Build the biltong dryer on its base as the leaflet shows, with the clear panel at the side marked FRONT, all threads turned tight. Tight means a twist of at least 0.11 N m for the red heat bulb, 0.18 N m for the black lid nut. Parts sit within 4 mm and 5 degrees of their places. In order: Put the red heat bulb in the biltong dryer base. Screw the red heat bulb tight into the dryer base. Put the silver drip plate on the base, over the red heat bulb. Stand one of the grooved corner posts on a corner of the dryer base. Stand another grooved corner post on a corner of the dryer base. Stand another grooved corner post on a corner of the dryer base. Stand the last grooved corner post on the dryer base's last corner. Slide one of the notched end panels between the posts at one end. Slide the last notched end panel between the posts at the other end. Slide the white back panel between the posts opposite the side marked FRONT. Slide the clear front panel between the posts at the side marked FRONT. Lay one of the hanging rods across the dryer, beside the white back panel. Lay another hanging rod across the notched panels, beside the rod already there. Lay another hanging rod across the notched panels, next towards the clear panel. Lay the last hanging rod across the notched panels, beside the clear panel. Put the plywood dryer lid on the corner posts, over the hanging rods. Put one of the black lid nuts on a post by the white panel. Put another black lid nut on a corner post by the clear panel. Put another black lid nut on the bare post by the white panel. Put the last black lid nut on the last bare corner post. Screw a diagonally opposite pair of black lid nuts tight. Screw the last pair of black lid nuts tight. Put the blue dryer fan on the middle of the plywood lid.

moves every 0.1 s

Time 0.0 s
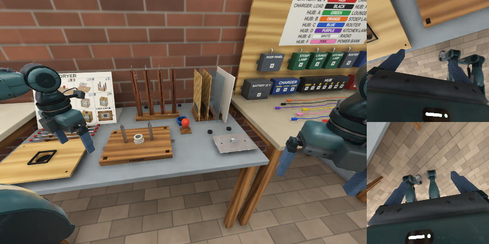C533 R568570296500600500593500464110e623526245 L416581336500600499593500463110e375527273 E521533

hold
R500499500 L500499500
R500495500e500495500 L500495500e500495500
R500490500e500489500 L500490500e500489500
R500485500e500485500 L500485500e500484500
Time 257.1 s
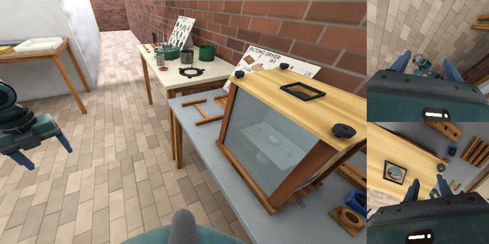C540 R598529314501600500588499452044e625508252 L403591315500600499577501564082e367544249 E500540

R500477500e499478501 L500477500e500479500
R500475500e498477501 L500475500e500479500
R500478500e499479501 L500478500e500481500
R500479500e500480501 L500479500e500480500
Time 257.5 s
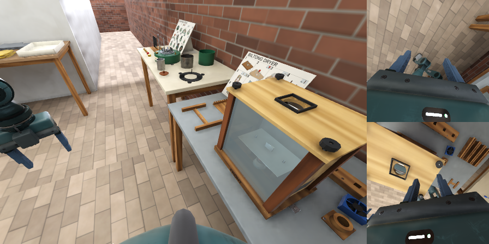C540 R598527314501600500588499452044e624508253 L403590315500600499577501564082e367544250 E500540

R500480500e500479501 L500480500e500479500
R500479500e500479500 L500479500e500479500
R500481500e500480500 L500481500e500480500
R500480500e500480500 L500480500e500480500
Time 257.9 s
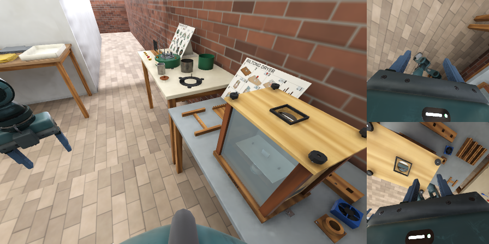C540 R598528314501600500588499452044e624508253 L403590315500600499577501564082e367544250 E500540

R500480500e500480500 L500480500e500480500
R500481500e500480500 L500481500e500480500
R500481500e500480501 L500481500e500480500
R500479500e500479501 L500479500e500479500
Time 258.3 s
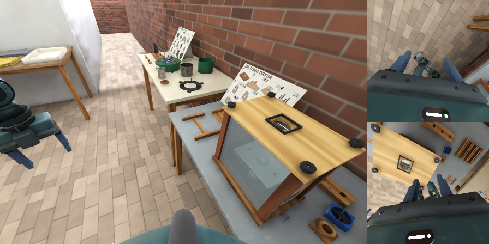C540 R598528314501600500588499452044e624508253 L403590315500600499577501564082e367544250 E500540

R500479500e500479500 L500479500e500479500
R500480500e500479500 L500480500e500480500
R500480500e500479500 L500480500e500479500
R500480500e500479500 L500480500e500479500
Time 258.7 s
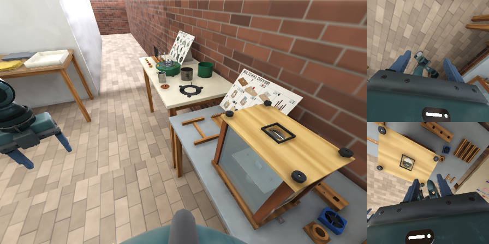C540 R598528314501600500588499452044e624507253 L403590315500600499577501564082e367543250 E500540

R500478500e500479501 L500478500e500479500
R500478500e500478501 L500478500e500478500
R500478500e500477500 L500478500e500477500
R500478500e500478500 L500478500e500478500
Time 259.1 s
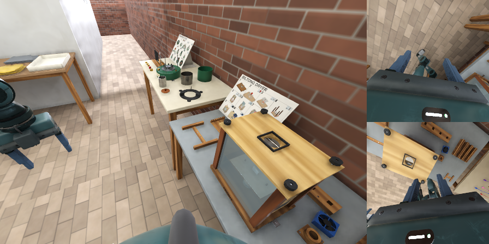C540 R598528314501600500588499452044e624508253 L403590315500600499577501564082e367544250 E500540

R500478500e499478500 L500478500e500478500
R500481500e500480500 L500481500e500480500
R500484500e501482500 L500484500e500480499
R500490500e502486500 L500489500e500484499
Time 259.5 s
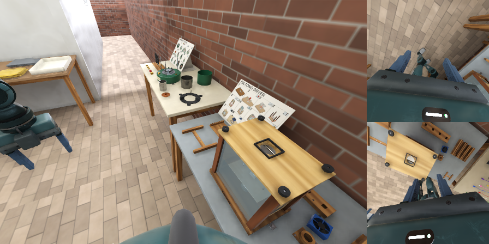C540 R598529314501600500588499452044e625508253 L403591315500600499577501564082e367544250 E500540

R500494500e501492500 L500494500e500491500
R500498500
hold
hold
hold
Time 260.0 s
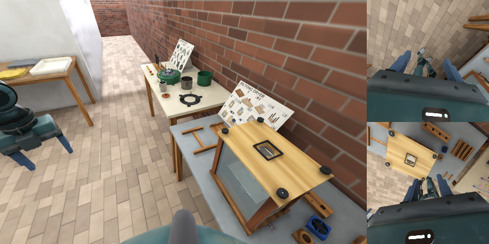C540 R598529314501600500588499452044e625508252 L403592315500600499577501564082e367543249 E500540

hold
B501501498
B503502493
B505505485
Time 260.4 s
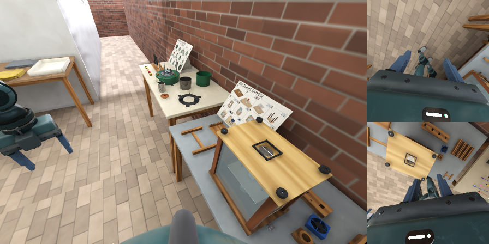C540 R598529314501600500588499452044e625508253 L403592315500600499577501564082e367543248 E500540

B508508476
B512511468
B515513460
B518515452
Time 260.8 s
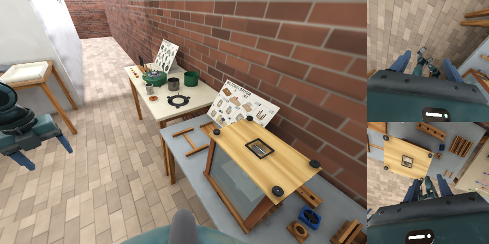C540 R598529314501600500588499452044e625508253 L403592315500600499577501564082e367543249 E500540

B521517445
B523519439
B525521434
B527522429
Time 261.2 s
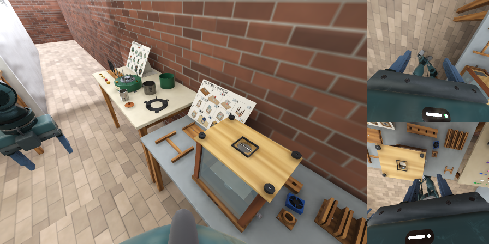C540 R598529314501600500588499452044e625508255 L403592315500600499577501564082e368543244 E500540

B529523425
B530524423
B531525421
B531525419
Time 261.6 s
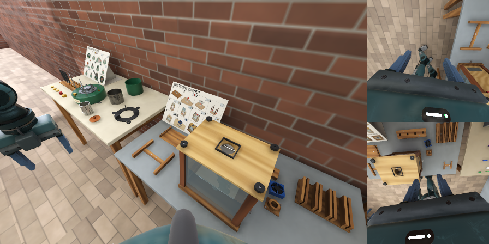C540 R598529314501600500588499452044e625508255 L403592315500600499577501564082e368543244 E500540

B531525419
B531525419
B530524420
B529524423
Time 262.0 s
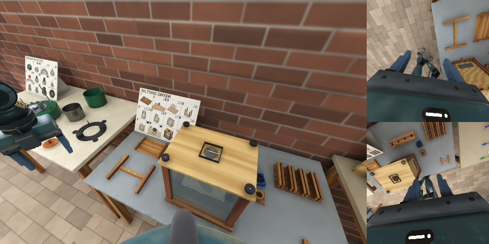C540 R598529314501600500588499452044e625508254 L403592315500600499577501564082e368543244 E500540

B528523427
B527522430
B525520434
B523519439
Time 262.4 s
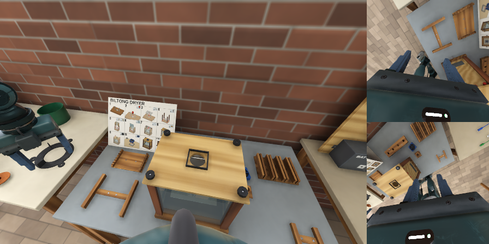C540 R598529314501600500588499452044e625508254 L403592315500600499577501564082e368543245 E500540

B520517447
B517515454
B515513460
B512510469
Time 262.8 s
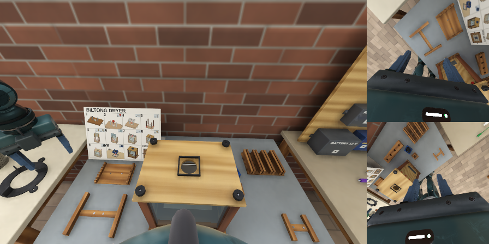C540 R598529314501600500588499452044e625508253 L403592315500600499577501564082e367543247 E500540

B508507478
B505505485
hold
hold
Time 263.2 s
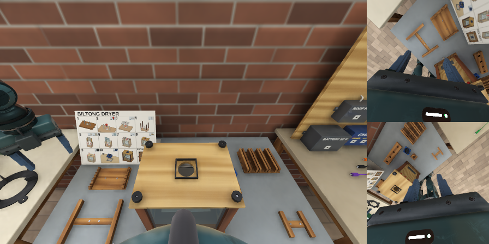C540 R598529314501600500588499452044e625508252 L403592315500600499577501564082e367543249 E500540

hold
hold
hold
hold
R490509496500492500494 L512500504500495500460
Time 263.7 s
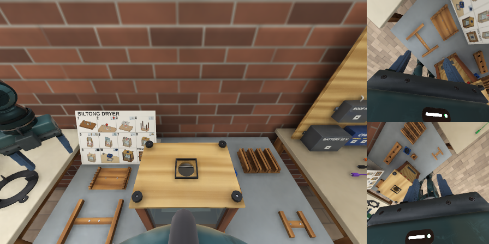C540 R598529314501600500588499452044e625508252 L403592315500600499577501564082e367543249 E500540

R479520492500483500500 L526499508500489500460
R470530489500475500500 L540498512500484500460
R462537486500469500500 L549498515500480500467
R458540484500466501500e503508502 L554498517500477500500
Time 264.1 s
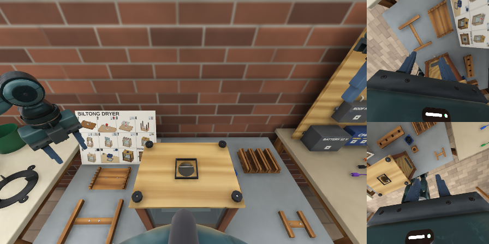C540 R585541309501600500599499485038e627512253 L419591319500600499560501580053e371546263 E500540

R457541483500465501500e500504505 L554498517500476500500
R457541483500466501500e498502509 L554498517500477500500
R456541483500465500500e494498515 L555497517500477500500
R457540484500465500500e491496520 L555497517501476500500
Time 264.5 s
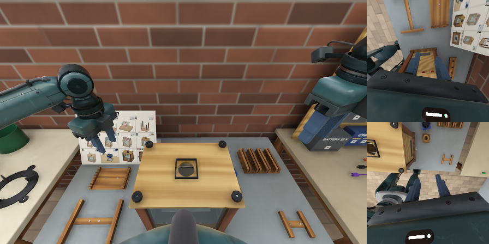C540 R566560302501600500593499537038e626513257 L443590327500600499529501596038e384549283 E500540

R457540484499465501500e487495526 L554498516501477500500
R457541484499465501500e482493532 L550498514500479500500
R457541484500466501500e476493537 L543498513500482499500
R460538485500468501500e472495539 L531498510501486499500
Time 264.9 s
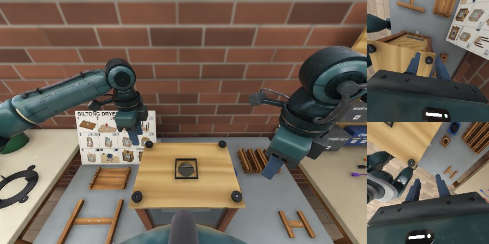C540 R550575295500600499566500575038e618510271 L463589332499600499501501600038e401550298 E500540

R464533487500472500500 L520499506501491500500
R472525490500478500500 L510500503500496500500
R482516493500486501500
R491508497500493501500 L501500500
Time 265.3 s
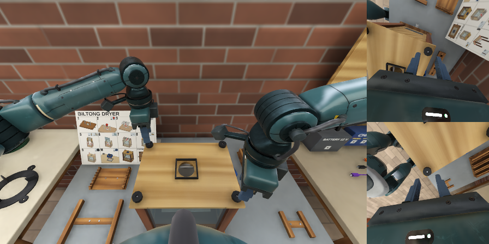C540 R536589289501600499532501595038e607510284 L471589335499600499489501599038e406550301 E500540

hold
hold
R500500500
hold
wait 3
